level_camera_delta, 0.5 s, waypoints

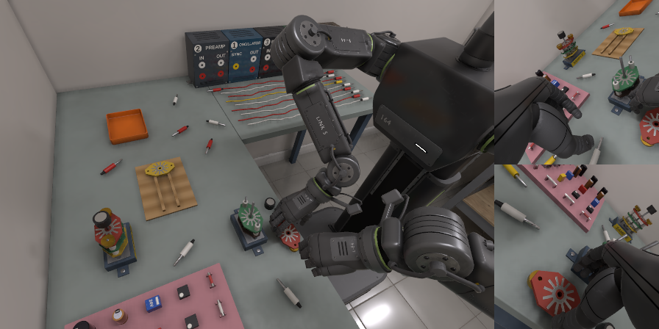R 164 571 319, -1 100 1, -91 0 -41, 61, tips 13 2 105, 17 76 105, 3 76 105, -11 76 102, -22 76 91. L 168 447 200, 0 97 25, 100 0 -1, 15, tips 13 -20 104, 13 -58 106, 5 -36 63, -8 -34 56, -17 -33 50. Base. Camera 619, 7 73 68, 100 -9 0

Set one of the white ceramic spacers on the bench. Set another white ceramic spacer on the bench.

R484408506500498500499t500500500i500501500m500500500r500500500l499502499 L460507536504501500499t500500500i500500500m500500500r499500500l500500500 B500500500
